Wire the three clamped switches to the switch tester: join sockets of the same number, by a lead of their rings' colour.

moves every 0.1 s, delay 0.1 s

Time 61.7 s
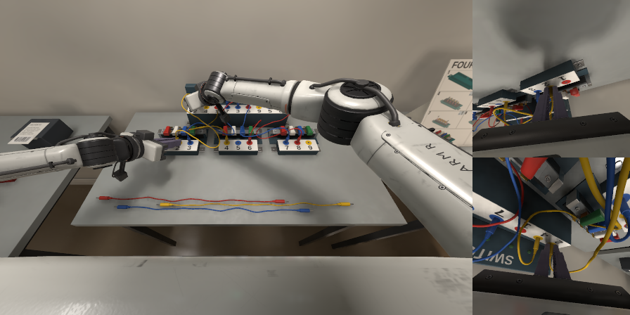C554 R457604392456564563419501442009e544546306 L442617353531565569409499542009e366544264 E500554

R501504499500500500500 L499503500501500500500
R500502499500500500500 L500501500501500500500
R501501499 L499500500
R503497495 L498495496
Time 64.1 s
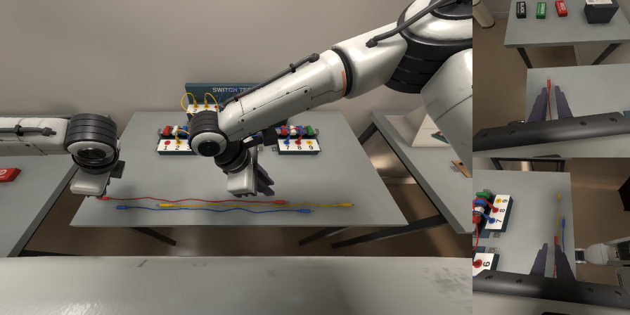C554 R524611297559581500494504400019e552524305 L399612300441581503499495600019e374529275 E500554

R505517495496497492500 L497516498496504507500
R501509499498498496500 L500509500498502503500
R500503500 L500503500
hold
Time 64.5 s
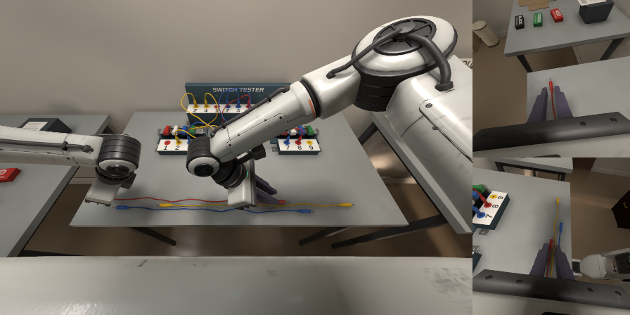C554 R526616296565576499498500400019e547528305 L398616300436576502503500600019e377531279 E500554

hold
R510513501500501501500 L489512500e496502495
R520523502 L480522500e493506491
R516518506 L485518500
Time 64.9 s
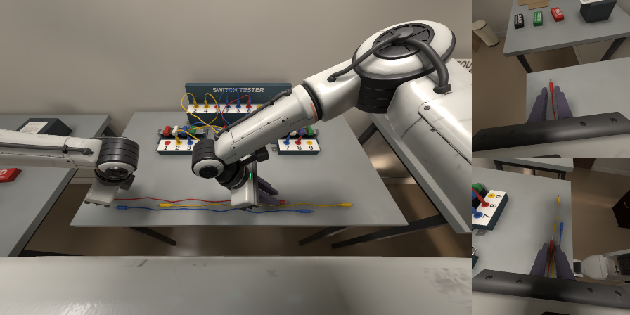C554 R530621296564577498497500400019e550531305 L394621300436576502503500600019e375533277 E500554

R507508509 L494508499
R504505507 L496505500
R504506502500500500481 L496506500500500500481
R502505500 L497505500
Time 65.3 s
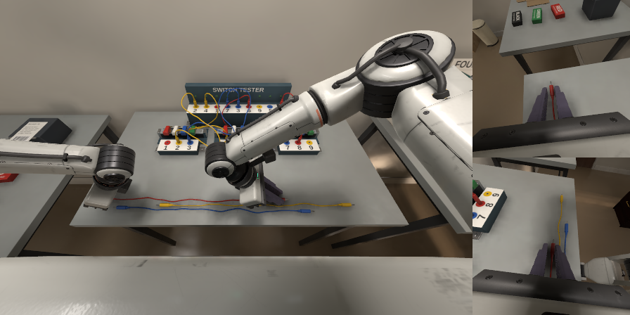C554 R533624299564577498497500400019e552532306 L391624300436577502503500600019e374534276 E500554

hold
hold
hold
hold
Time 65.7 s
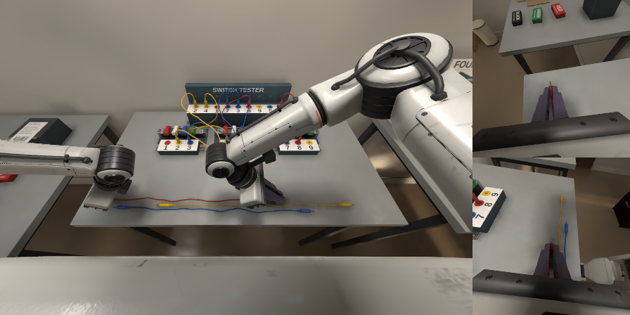C554 R533624299565576498497500400010e552533306 L391624300436577502503500600009e374534276 E500554

R501501501 L500500501
R499496501 L502495501
R496488502501501501500 L505487502501499499500
R491475506502502504500 L509475505503497496500
R487466514504504509500 L511466510505494492500
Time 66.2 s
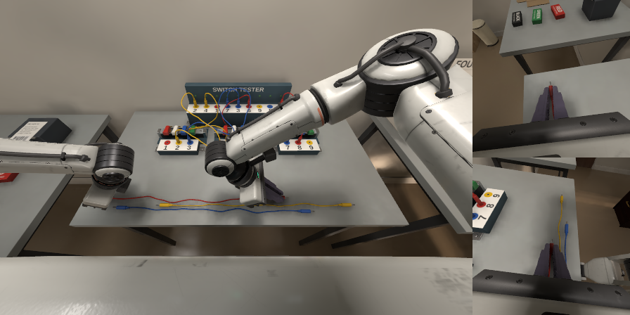C554 R531621299563577498496501400010e554529305 L393620300437578502502499600009e373531274 E500554

R483462524507508515500 L513463518509491486500
R481462533510510519500e532469493 L515465525513487482500
R476463541512511522500e531473491 L518470529514485479500
R471464546513512523500e529480491 L521476530515485478500
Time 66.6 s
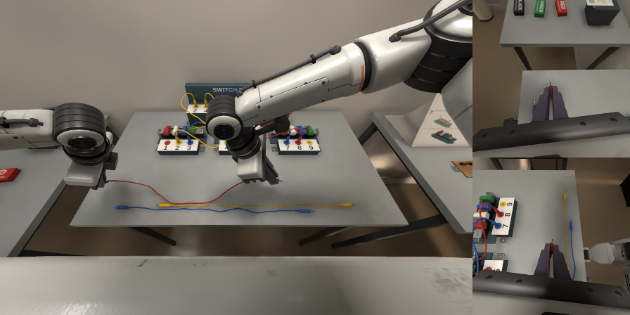C554 R524604311543590502483511402010e566516303 L399605309455589506484485598009e367527264 E500554

R467465549512512524500e522488493 L523481529515485477500
R465465551513511524500 L525483528516485477500
R464467552513511524500 L525484529516485477500
R464471554513512524500 L525486530516485477500
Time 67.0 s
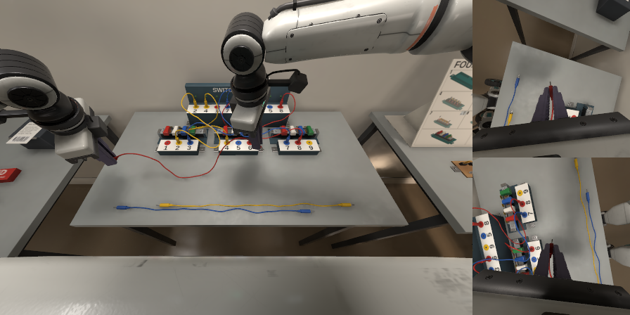C554 R510589333510598516460519410010e574513300 L410597321485597521455475586009e364528256 E500554

R465479558513512524500e504506501 L525490532515485477500
R465487561513512524500e501511503 L524494533515485477500
R465495564513512524500e497519506 L523497534515485477500
R465499565513511524500e492523508 L523499535516485477500
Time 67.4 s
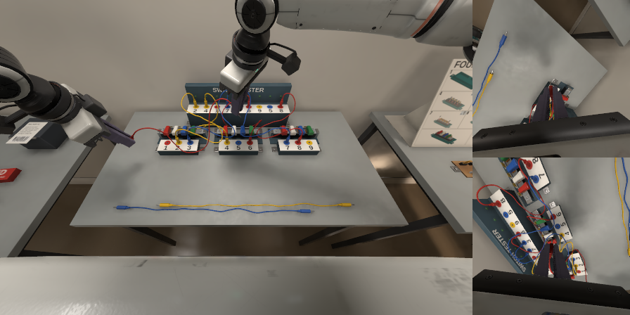C554 R495580359481592534438516423010e574518302 L420593335511590542429478567009e362531252 E500554

R467502563513511523500e489526508 L522501534515485478500
R470505558513510521500e487527507 L520504531514487480500
R477514544511508518500e489526506 L515513523511489484500
R484523529508507514500 L510522515509492487500
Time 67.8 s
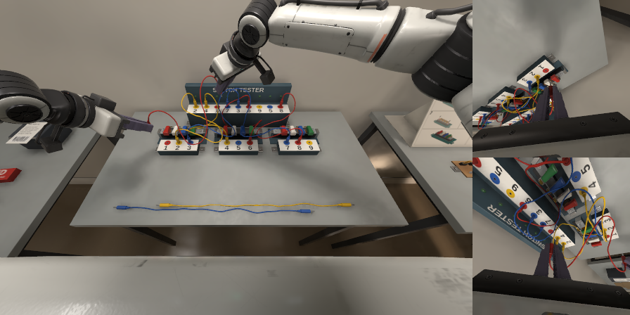C554 R482581385461574554423506436010e569529305 L429593350526573563412492546009e362535252 E500554

R491531514505505509500 L506530507506495491500
R496535503503502505500 L502534502504497495500
R498529499502501503500 L501528500502498497500
R500519499501501502500 L501518499
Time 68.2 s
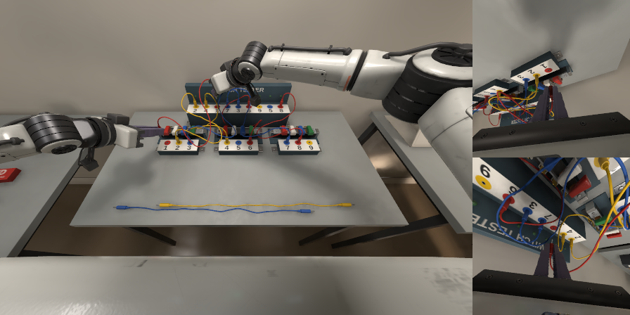C554 R479593391456565562419501441010e568538305 L431606353529565570408499539009e363539253 E500554

R500510499 L500509499
L500503500500500500500
hold
hold
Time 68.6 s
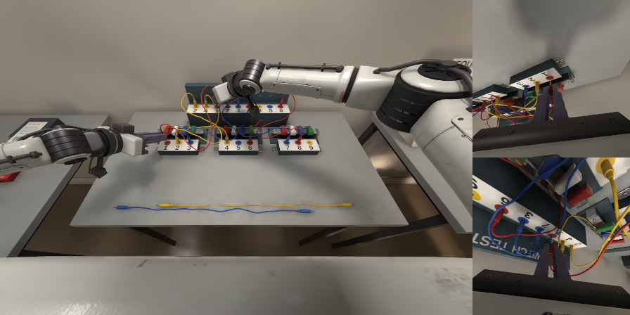C554 R479597391456564563418500442010e568540305 L431609353529564571408500538009e363540254 E500554

hold
R501504500500500501500 L500504499501500500500e500498501
R501508500 L500509499
R501511500 L500510500501500501500
R500512500 L500512500
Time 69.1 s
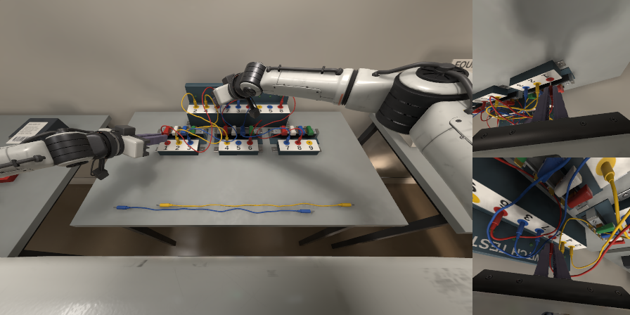C554 R479599391455564563419500442010e569542305 L431612352529564571408499538009e363541255 E500554

R501516499498500499500 L498514499498499501500
R502522498496500498500 L498518497496499501500
R502526497495501497500 L497521496494499501500
R502528497494501496500e490504501 L497523495493499501500
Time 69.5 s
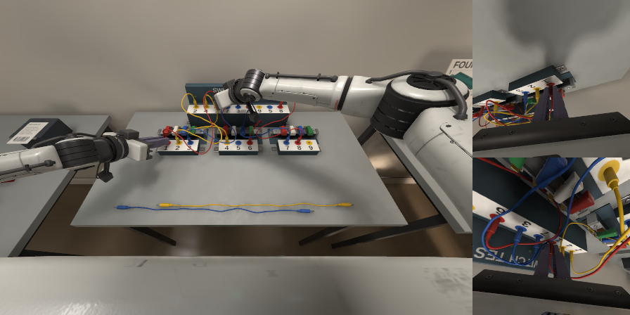C554 R479603392455564562419499442010e567544306 L431616353528564571407499538009e363542257 E500554

R503528496 L497522495
hold
R502524497
L497519496
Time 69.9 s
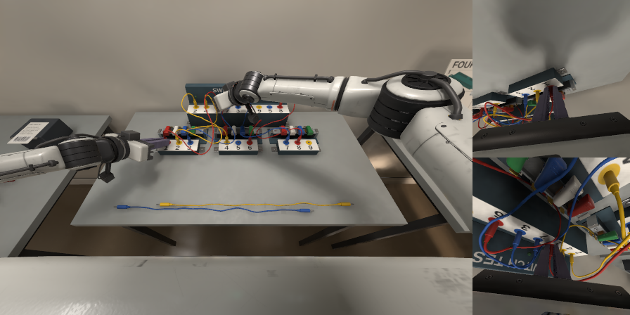C554 R479604392456565562418499442010e566543306 L431616353528565571407499538009e363542258 E500554

R502522497495500497510 L497518496494499501510
R501513498498500499500 L499510498498500501500
R500504499501500501500 L500503500501501500500
R499502500500500501500 L502500501501501499500
R502501502 L501499500
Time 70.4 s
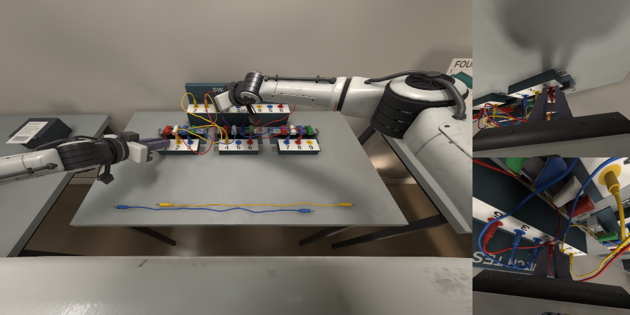C554 R479603391454563563419500442019e569544305 L431616352529563572408499538019e363543255 E500554

R504498498 L499496496
R508492492 L496490490499500501500
R512480484499499498500 L493480483498501503500
R516470478498497495500 L490471476497503505500
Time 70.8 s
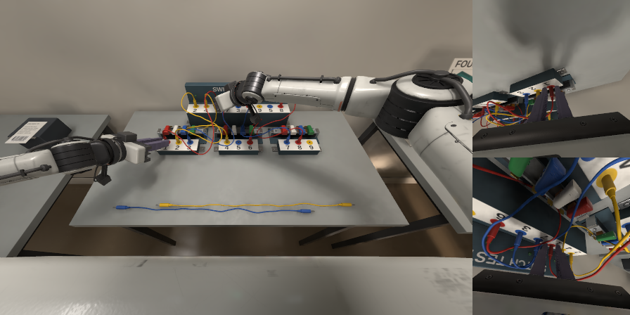C554 R481601388455564562419499442020e573541304 L430613349528564571408499538019e362540250 E500554

R519464474495495490500e519462495 L490464472494506509500e495493480
R523463470493493486500e514457493 L492463470491508513500e496491478
R528473463491492483500 L499472470489511515500
R534487457490491481500 L505484471488512517500
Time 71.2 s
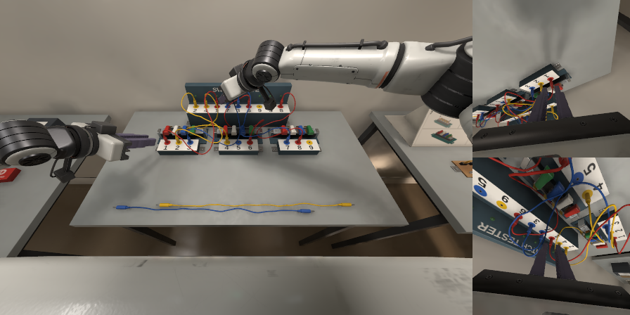C554 R491586376462575554424507436020e581525301 L426598337524574562413489547019e360537241 E500554

R540501452489490480500 L510495472487513518500
R544508448489489480500e519482488 L512502473487513519500
R545511446489489480500e518484488 L513504473487512519500
R546512446489490480500e515487489 L513504473487512519500
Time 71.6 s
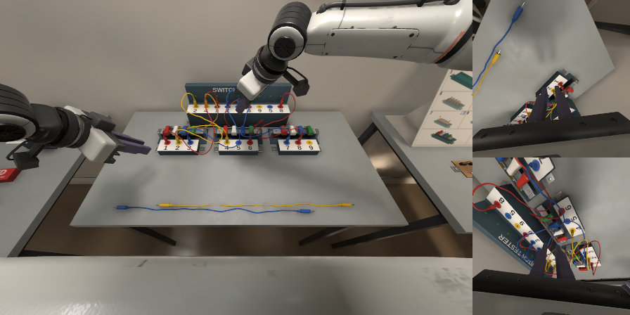C554 R508587355479590537438517423020e590517296 L430596325512589543428478566019e363532253 E500554

R547513447489490479500e513489490 L513505474487512519500
R547513448489490479500e511490491 L513506475487512519500e526479547
R549514451489490480500e510493492 L513507476487512518500
R551516454489490480500e511496492 L513509477487511518500
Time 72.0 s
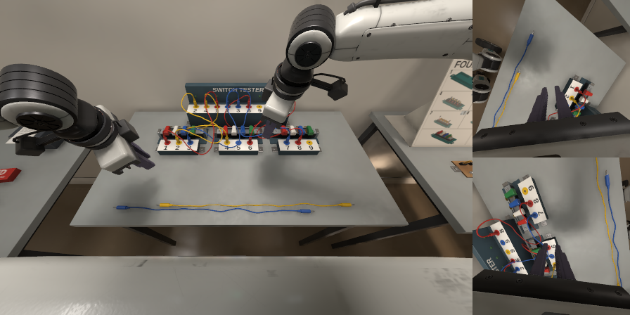C554 R527592332502598521456520413020e596513291 L436598313491596525449474582019e374523273 E500554

R553518456489490480500e510499493 L515511478488511517500
R554519457489491480500e510501494 L515512479488511517500
R554518458490491480500e509503495 L515512479488512517500
R553518459490491481500e508504496 L515512480488512517500
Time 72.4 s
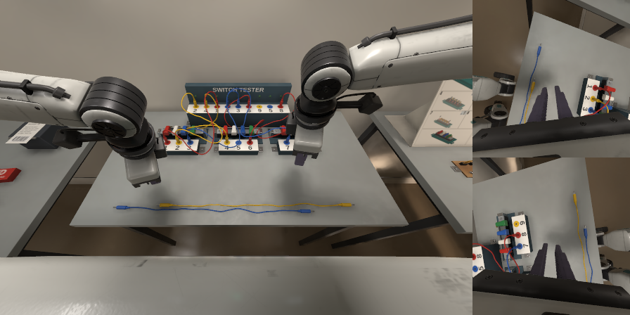C554 R550600313528596509474516405020e601514288 L442603304468594511471479593019e394520292 E500554

R551519461490491481500 L514513481488511517500
R548520463490491481500 L514514482488511517500
R538522471491492483500 L510518486489510515500e555507519
R526524481492493485500 L506521491491509513500e547506513
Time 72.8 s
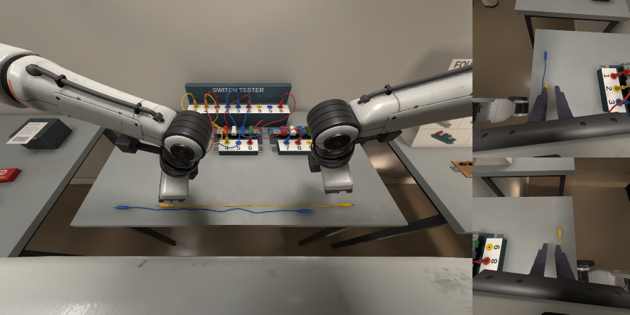C554 R571608296552585501491507401020e602518289 L448609296446584503492491599019e418523304 E500554

R513521490494494489500 L502519496494507509500e532511508
R504515497497496493500 L500516499496504505500e516513505
R501508500 L499509500498502502500e506507502
R500503500499500499500
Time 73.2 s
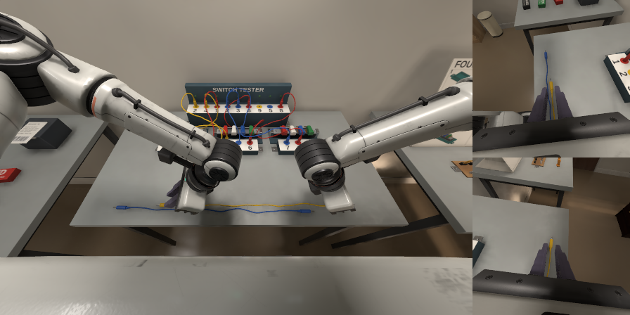C554 R576616293564577500499501400020e595523294 L449616294436577501501500600019e428528306 E500554

hold
hold
R510511500 L490512501
R520522500 L481523503
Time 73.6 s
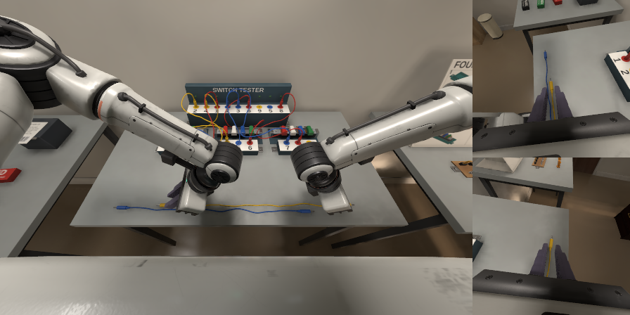C554 R576617293564576499499500400020e596524294 L448617294436577501501499600019e427529306 E500554

R516518500 L484518506
R506508500 L493508508
R503505500 L497505506
R504506500501500500480e505506498 L496506502500500500481
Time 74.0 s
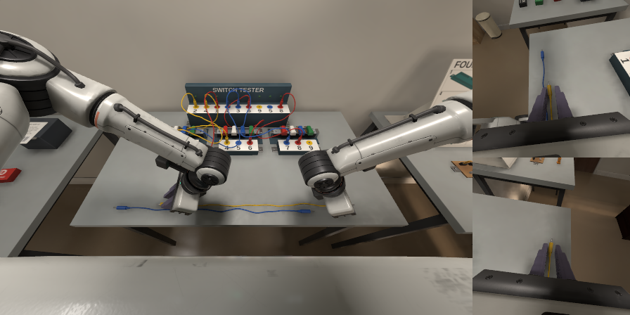C554 R582624293564576499499500400020e599527293 L443624297436577501501500600019e424531306 E500554

R503504500e507507497 L497504500
Re502503499
L499502500
hold
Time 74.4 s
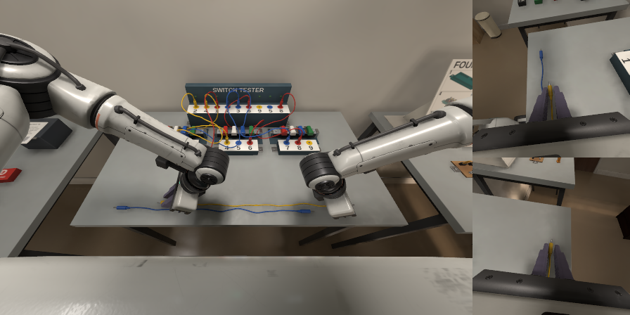C554 R583625293564576500499501400009e600529293 L442625297436577501501500600010e423532306 E500554

hold
R500501501 L500501501
R498496501 L501496501
R496488502500500501500 L505488503501499499500
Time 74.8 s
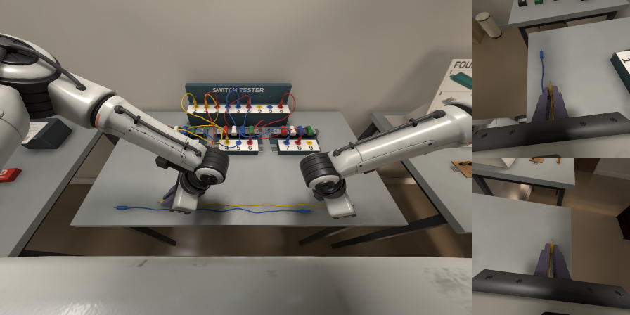C554 R583624293565576500499500400009e600528292 L442624297436577501501500600010e423531306 E500554

R493475506502502504500 L510475507502498496500
R491467512505506508500 L515466513504496492500
R491464520509510514500 L520463524507493486500
R493465526512512518500 L524463533509490482500e472471486
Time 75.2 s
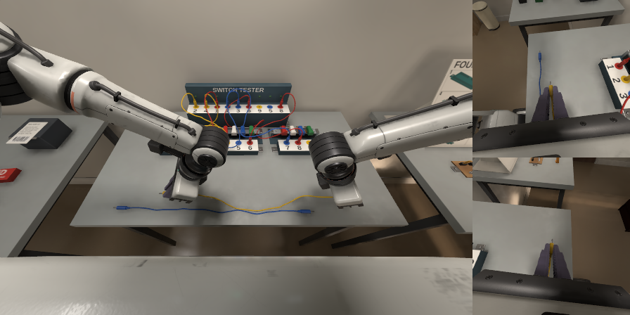C554 R579611298554584501490508401009e608520284 L448611303446584502494494600010e417522303 E500554

R493471529513513519500 L531464540510489479500
R493477529514514519500 L537466544511489479500
R493482529514514520500 L541469546511489479500
R493485528514513520500 L544470546512490479500
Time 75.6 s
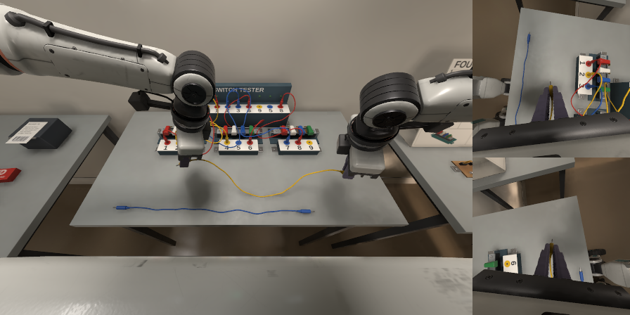C554 R576600311528595511466521408009e621519268 L464596321474596509474484595010e410515299 E500554

R493486527514513519500e518508471 L546470547512490479500e502494499
R493486527513513519500e516509473 L545471548511489479500e506495501
R493488528513513520500e514511474 L545475550511490479500
R493491530514513520500 L546481552512490479500
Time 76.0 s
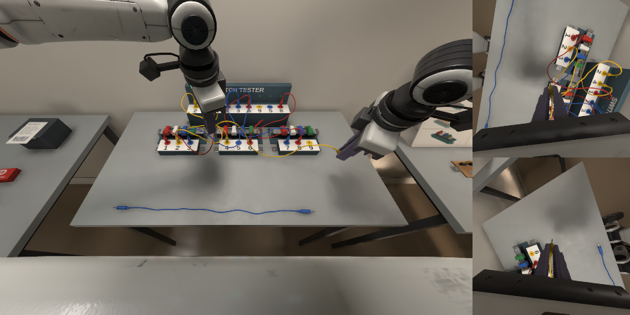C554 R573594323504596528442525423009e628523256 L484583342502597523454481586010e412513300 E500554

R493495532514513519500 L546490554512490479500
R494498533513513519500 L545496556511490479500
R494499534513512520500 L545499558511489479500e518517509
R495499533514512520500 L544500558512489479500e521518509
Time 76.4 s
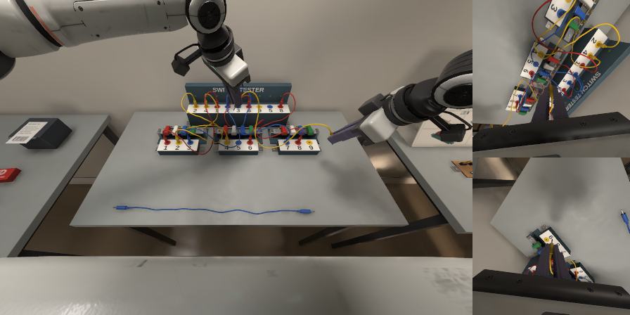C554 R571592337484587547422518441009e631529249 L504580366526588540435486575010e420520303 E500554

R495501531513513519500 L542502555512490480500e523523509
R496504529512512517500 L538506550511491481500e522525507
R497513523510509514500 L529515538509493484500e517524505
R498523514508507511500 L519524524507494488500
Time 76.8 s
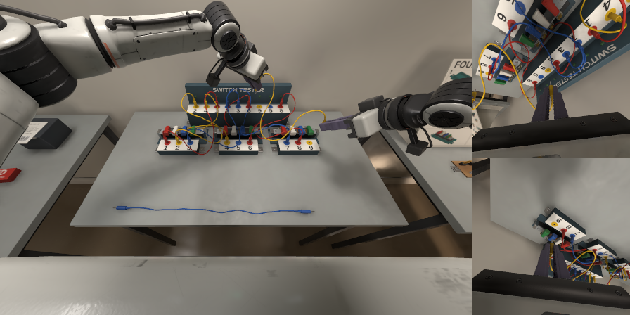C554 R569595349474571565410506457009e632533247 L519582387542572556423495563010e430530306 E500554

R499530507505505508500 L510531511505496492500
R499532502503503505500 L504534503503498495500
R499526499502502503500 L501528500501499497500
R499518499 L500519499501499498500
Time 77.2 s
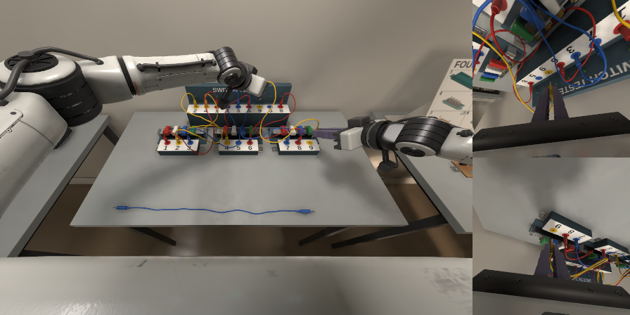C554 R569607351472565571407500463009e632537248 L522595390545565561420500560010e430539307 E500554

R499509500 L500509499
R499502500500500500500
R500499500
hold
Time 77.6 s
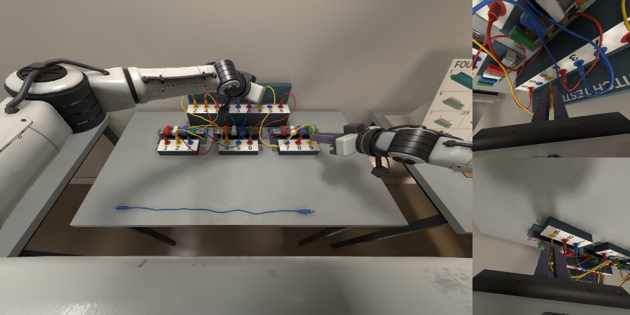C554 R569609351472564571407500463009e632538249 L522597390545564562420500559010e430541307 E500554

R501501500
R501504500501500501500 L500503500
R502507500 L501507500
R502509500500500501500 L501510500
R501511500 L500512500
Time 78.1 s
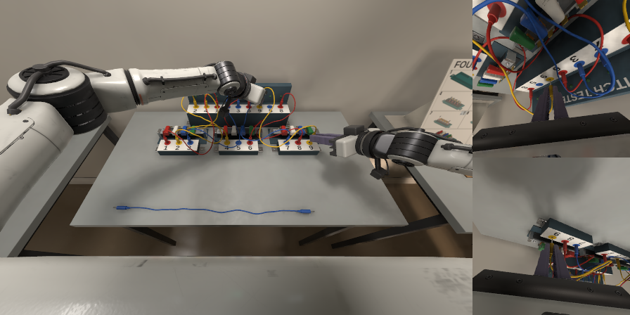C554 R569611351471563572407499463009e632539249 L522599390545564562420500559010e431542307 E500554

R500514498498501500500 L499516499499500501500
R502519497496501499500 L498521498497499502500e507505501
R503522496494501498500e497498511 L498525497495499503500
R504525495493501498500e497497510 L497528497494500504500
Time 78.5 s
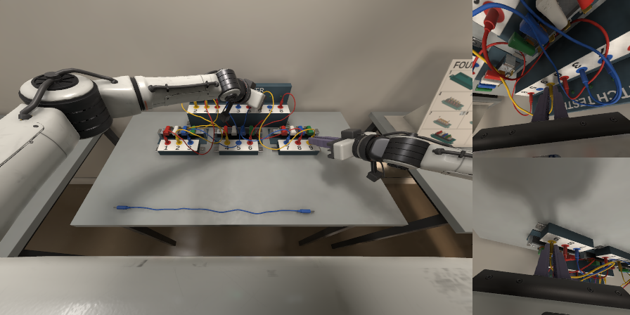C554 R570614352471564572407499463009e631539252 L522603391545564562419499559010e432544308 E500554

R504524496493501498500e497501508 L498526497
Re498502506
L498521497495499503500
hold
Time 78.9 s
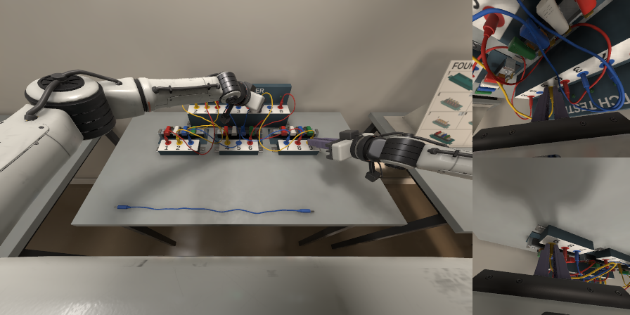C554 R570616352472565571407499464009e631539253 L522604391545565561419500559010e433544308 E500554

hold
R502511498497501500510 L499511499498500501510
R501503500501500501500 L500503500501501499500
R501501500 L501501500501501499500
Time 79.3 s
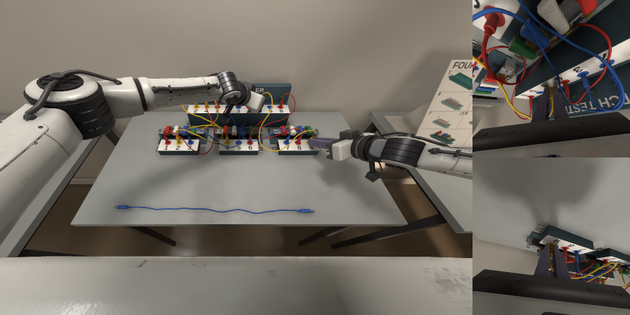C554 R570616352471564571407498464011e632540251 L522604391545564562419500559010e431544307 E500554

R500497501 L500500500
R501495496 L498497496
R504490490500500499500 L494491491
R509479482499499497500 L488479484499501503500
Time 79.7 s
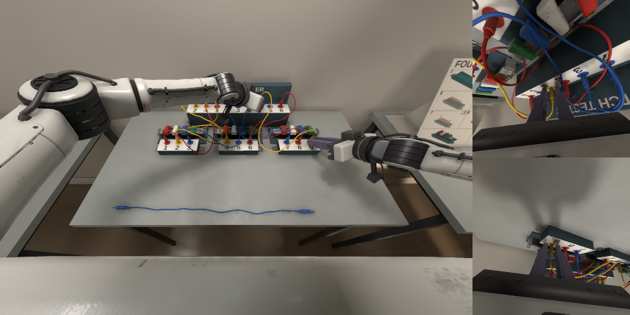C554 R570614350471564572407499464019e632539247 L521603389546564562420500559020e428543306 E500554

R511469475496497495500 L483469477497503506500
R510463471493494491500e504498479 L479463472495505510500e480460496
R506463469491490487500 L475463468493507515500
R499473468489488484500 L469475461491509518500
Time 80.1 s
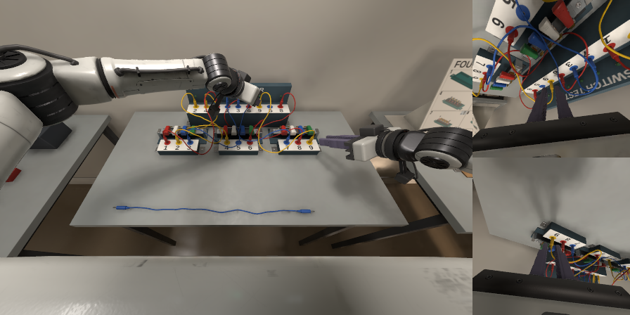C554 R574601339474571565410506458019e634538234 L513589379541571557423494564020e419528305 E500554

R492486468488488482500 L463490454489510519500
R486496470487488481500 L456502450489510520500
R484502470487488481500 L453509447489510520500e478482488
R484505470487488481500e490479539 L451512445489510520500e480484488
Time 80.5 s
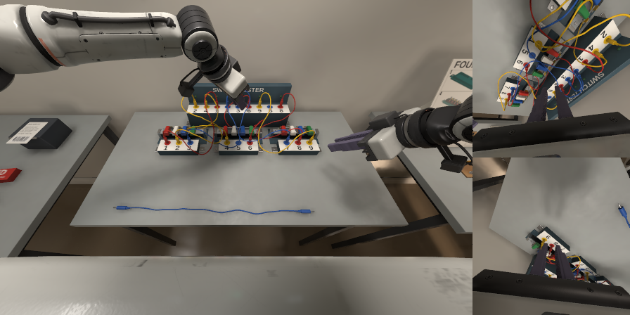C554 R570595325485587547422518440019e633533243 L496586359526588541436484575020e409519300 E500554

R484505471487488482500 L450512446489510520500e481487488
R484504472487488482500 L450512447489511520500e484490489
R483506472487488482500 L449513448489510521500e486491490
R483508473488488482500 L447515450489510521500e486494490
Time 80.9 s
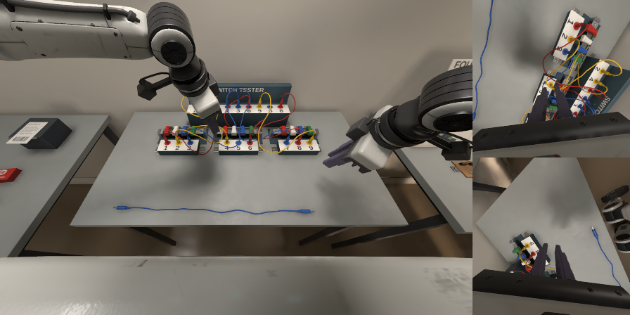C554 R563597313503596528441524423019e625523262 L475591336504597525454479587020e401514295 E500554

R482509474488488482500 L445516453489510520500e485497490
R481511476488489482500 L444518455490509519500e486501491
R481512478488489483500 L443519457490509519500e486501491
R481512478488489484500 L443519458490509519500
